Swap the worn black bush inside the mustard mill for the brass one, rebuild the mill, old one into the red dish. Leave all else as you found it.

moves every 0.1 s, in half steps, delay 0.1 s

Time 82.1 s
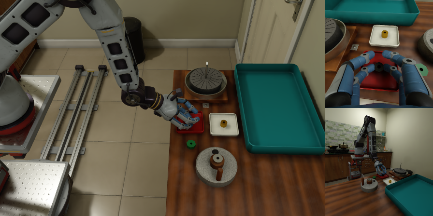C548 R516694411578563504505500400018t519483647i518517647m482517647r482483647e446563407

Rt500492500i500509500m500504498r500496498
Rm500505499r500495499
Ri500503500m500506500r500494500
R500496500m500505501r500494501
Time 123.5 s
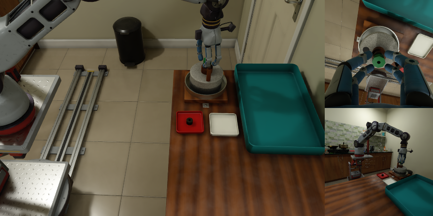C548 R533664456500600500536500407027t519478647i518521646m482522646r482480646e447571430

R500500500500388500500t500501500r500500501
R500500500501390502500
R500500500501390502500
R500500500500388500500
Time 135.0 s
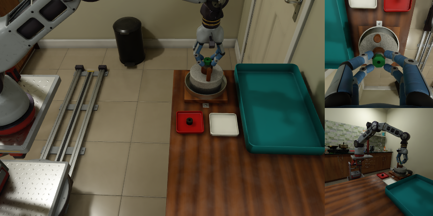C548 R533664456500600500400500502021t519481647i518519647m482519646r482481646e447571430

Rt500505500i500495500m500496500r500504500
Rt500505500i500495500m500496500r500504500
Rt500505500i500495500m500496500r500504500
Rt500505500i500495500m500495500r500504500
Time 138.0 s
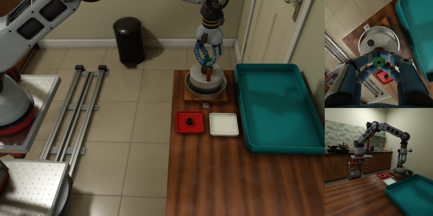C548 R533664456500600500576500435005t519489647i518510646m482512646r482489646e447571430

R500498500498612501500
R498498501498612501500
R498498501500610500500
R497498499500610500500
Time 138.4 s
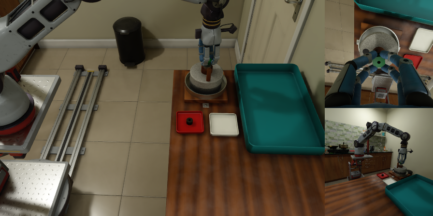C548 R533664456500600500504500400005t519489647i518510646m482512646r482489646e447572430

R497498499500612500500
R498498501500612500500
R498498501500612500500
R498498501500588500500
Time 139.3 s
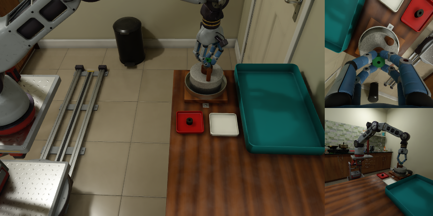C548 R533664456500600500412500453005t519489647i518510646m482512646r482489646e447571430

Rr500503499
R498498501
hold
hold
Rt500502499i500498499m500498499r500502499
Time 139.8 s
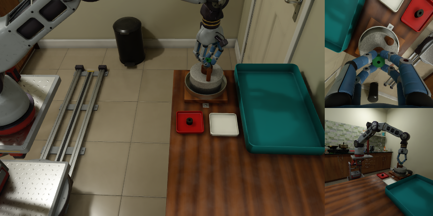C548 R533664456500600500412500452005t519489647i518510647m482512647r482488646e447571430

R500498500498496501500t499500500i500500501m500501500r500501500
R500498500498488501500t500499500i500501500r500499500
R500498500500476500500i500501500m500501500
R498498501502444499500t500499500i500501499m500501500r500499500
R500500500500412500500t500499500i500501500m500502500r500499500
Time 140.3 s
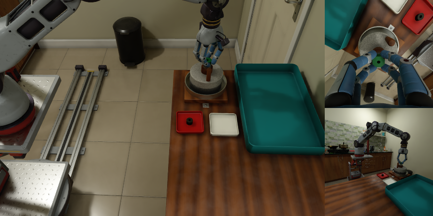C548 R533663456500600500417500445008t519488647i518512647m482513647r482486647e447571430

R500500500500398500500t500494500i500505499m500505500r500495500
R500500500500394500500t500490499i500508499m500507500r500492499
R500498500500394500500t499490499i500507500r500494500
R500500500500394500500t499496500i500504500r500497500
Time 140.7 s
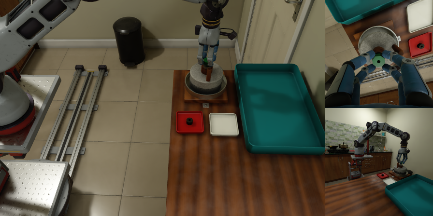C548 R533663456500600500472500404018t519482647i518516647m482517647r482482647e447571430

R500502500500394500500t500501500i500501500m500501500
R500500500500394500500r500501500
R500500500501394502500t500502500
R500500500501394502500
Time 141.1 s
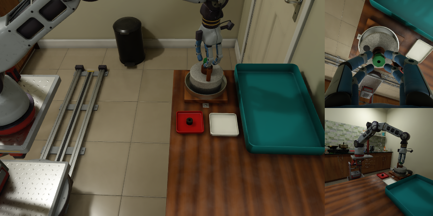C548 R533663456500600500548500412025t519479647i518520647m482520647r482479647e447571430

R500500500500394500500
R500500500500394500500
R500500500500394500500
R500500500500394500500
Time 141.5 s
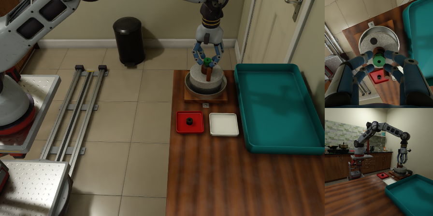C548 R533663456500600500596500472024t518480647i518520647m482520647r482480646e447571430

R500498500500394500500
R500500500501394502500
R500500500501394502500
R500500500500394500500
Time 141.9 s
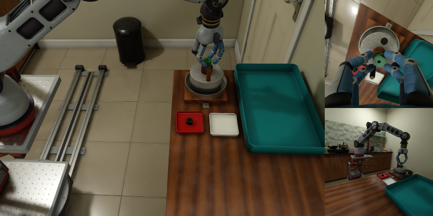C548 R533663456500600500588500548024t518480647i518520647m482520647r482480646e447571430

R500500500500394500500
R500500500500394500500
R500500500500394500500
R500500500500394500500
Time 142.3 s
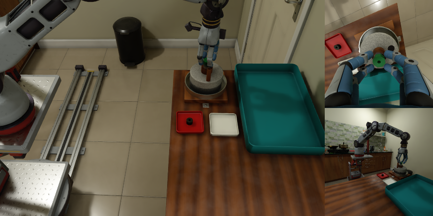C548 R533663456500600500529500596024t518480647i518520647m482520647r482480646e447571430

R500500500500394500500
R500500500500394500500
R500500500500394500500
R500502500500394500500
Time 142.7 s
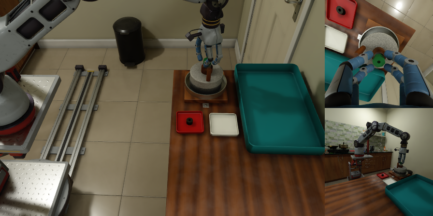C548 R533663456500600500453500588024t518480647i518520647m482520647r482480646e447571430

R500500500500394500500
R500500500500402500500
R500500500500438500500
R500500500
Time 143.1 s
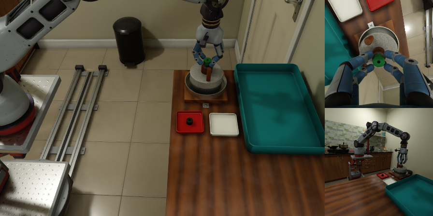C548 R533663456500600500405500531024t518480647i518520647m482520647r482480646e447571430

R500500500500496500500
hold
hold
hold
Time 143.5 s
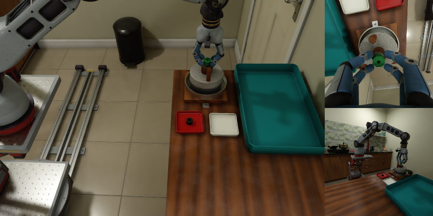C548 R533663456500600500402500521024t518480647i518520647m482520647r482480646e447571430

hold
hold
R500502500
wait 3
Rt500503500i500497500m500496500r500503500
Rt500505500i500495500m500495500r500505500
Rt500505500m500495500
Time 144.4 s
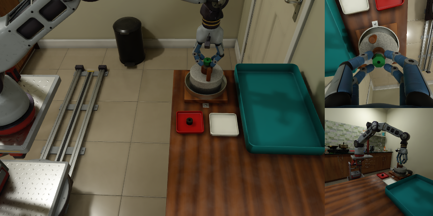C548 R533664456500600500402500521023t518481647i518520647m482519647r482481646e447571430

Rt500505500i500495500m500495500r500505500
Rt500505500i500495500m500495500r500505500
Rt500505500i500495500m500495500r500505500
Rt500505500i500495500m500494500r500505500
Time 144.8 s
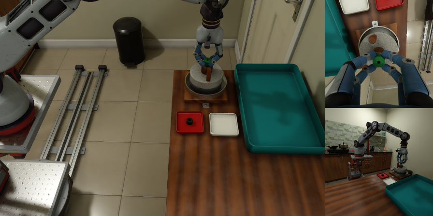C548 R533664456500600500402500521011t518487647i518514647m482513647r482486647e447571430

Rt500499500i500498500m500499500r500500499
Rt500504498i500495498m500494497r500506498
Rt500505497i500493497m500492496r500508497
R500500500500524500500i500494497m500493497
R500500500500566500500r500507497
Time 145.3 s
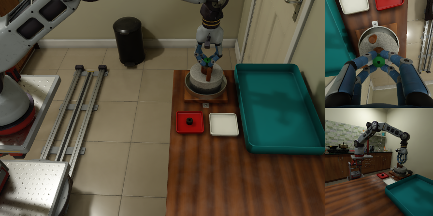C548 R533664456500600500403500523006t519489646i518511646m482511647r482488647e447571430

R500498500500596500500
R500498500500606500500
R500498500500608500500
R500498500500610500500
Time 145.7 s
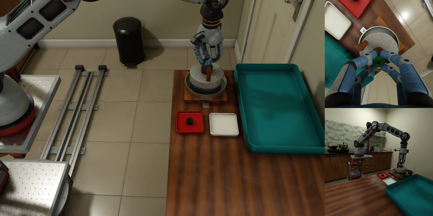C548 R533664456500600500439500579006t519489646i518511646m482511647r482489646e447571430

R500498500500608500500
R500498500500608500500
R500498500500608500500
R500498500500608500500
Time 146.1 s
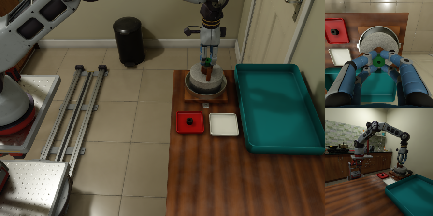C548 R533664456500600500515500599006t519489646i518511646m482511647r482489646e447571430

R500498500500608500500
R500498500500608500500
R500498500500608500500
R500498500500608500500
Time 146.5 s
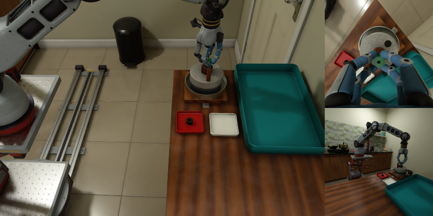C548 R533664456500600500581500559006t519489646i518511646m482511647r482489646e447571430

R500498500500608500500
R499498498500608500500
R499498498500608500500
R500498500499610498500
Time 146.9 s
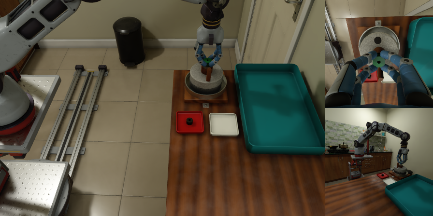C548 R533664456500600500599500483006t519489646i518511646m482511647r482489646e447571430

R500498500499610498500
R498498501500608500500
R500498500500608500500
R500498500500608500500
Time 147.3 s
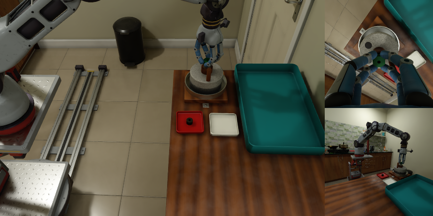C548 R533664456500600500556500417006t519489646i518511646m482511647r482489646e447571430

R500498500500608500500
R500498500500608500500
R500498500500608500500
R500498500499608498500
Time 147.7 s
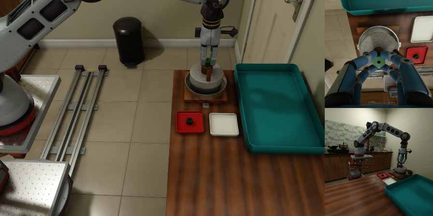C548 R533664456500600500481500402006t519489646i518511646m482511647r482489646e447572430

R500498500499608498500
R498498501500608500500
R500498500500584500500
R500498500500542500500m500493497r500505498
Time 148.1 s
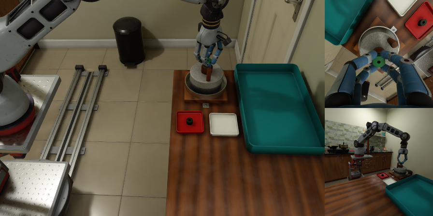C548 R533664456500600500417500444006t519489646i518511646m482511647r482489646e447571430

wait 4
R500496500
hold
hold
Rt500502499i500497499m500496498r500503499
